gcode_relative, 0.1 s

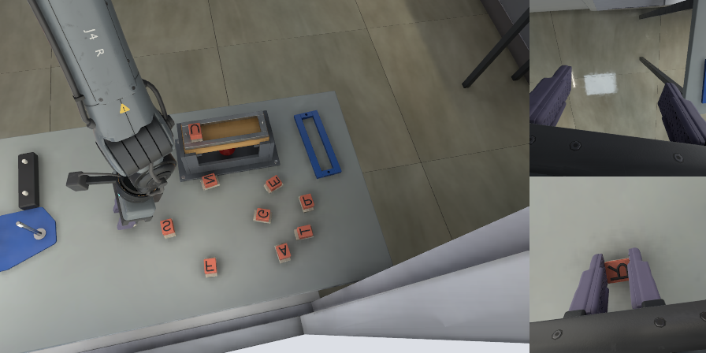R 275 -624 846, -5 -43 -90, -99 11 0, 25. L 506 92 1130, 11 -13 -99, -49 -87 6, 94. Base. Camera 564 -507 1536, -33 22 -92, 45 89 5

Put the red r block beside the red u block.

T1 G91 G1 X0.3 Y1.0 Z0.9 A0.0 B0.0 C0.0 S0.0
